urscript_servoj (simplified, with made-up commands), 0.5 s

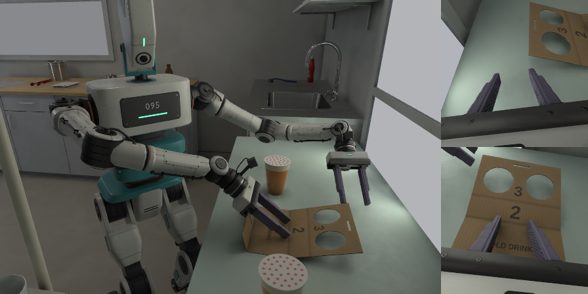R joints 88 -2 -110 78 -139 36 69, 577 197 18, 57 54 -62, 69 -73 0, 58. L joints 37 49 -6 62 -97 73 -56, 626 455 35, 61 -46 -64, -60 -80 0, 62. Torso joints 273. Base. Camera 1065 -347 545, -77 52 -37, 56 83 -1
right: servoj([1.5394, -0.0264, -1.9224, 1.3586, -2.4183, 0.6290, 1.2103])
right: rq_move(139)
left: servoj([0.6526, 0.8466, -0.1017, 1.0808, -1.6983, 1.2815, -0.9710])
left: rq_move(131)
set_torso([0.273])
set_base([0.000, 0.000, 0.0000])

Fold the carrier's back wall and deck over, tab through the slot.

right: servoj([1.5335, -0.0362, -1.9359, 1.3421, -2.3914, 0.6261, 1.1950])
left: servoj([0.6655, 0.8379, -0.1118, 1.0657, -1.7053, 1.2783, -0.9755])
